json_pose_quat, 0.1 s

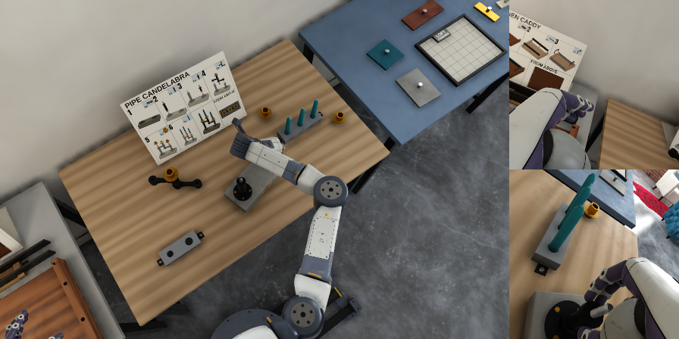R 571 -502 123, 1 0 -100, -22 -98 0, 29, tips 13 24 124, 24 68 125, 6 69 126, -10 43 56, -22 42 51. L 459 342 349, 39 -76 -52, -89 -45 0, 96, tips 15 12 123, 21 -106 124, 4 -106 125, -13 -107 122, -28 -104 102. Base. Camera 138 -144 1435, 30 -20 -93, -59 -81 -2
{"right": {"position": [0.571, -0.502, 0.123], "rotation": [0.000, 0.994, -0.110, 0.005], "gripper": 0.029, "thumb": [0.013, 0.024, 0.124], "index": [0.024, 0.068, 0.125], "middle": [0.006, 0.069, 0.126], "ring": [-0.010, 0.043, 0.056], "little": [-0.022, 0.042, 0.051]}, "left": {"position": [0.459, 0.342, 0.349], "rotation": [0.255, 0.745, -0.456, 0.415], "gripper": 0.096, "thumb": [0.015, 0.012, 0.123], "index": [0.021, -0.106, 0.124], "middle": [0.004, -0.106, 0.125], "ring": [-0.013, -0.107, 0.122], "little": [-0.028, -0.104, 0.102]}, "base": [0.000, 0.000, 0.000]}

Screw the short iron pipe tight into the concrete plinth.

{"right": {"position": [0.570, -0.503, 0.122], "rotation": [-0.001, 0.995, 0.103, 0.000], "gripper": 0.037, "thumb": [0.013, 0.020, 0.124], "index": [0.023, 0.071, 0.125], "middle": [0.006, 0.072, 0.125], "ring": [-0.011, 0.043, 0.056], "little": [-0.021, 0.041, 0.052]}, "left": {"rotation": [0.255, 0.744, -0.456, 0.416]}}
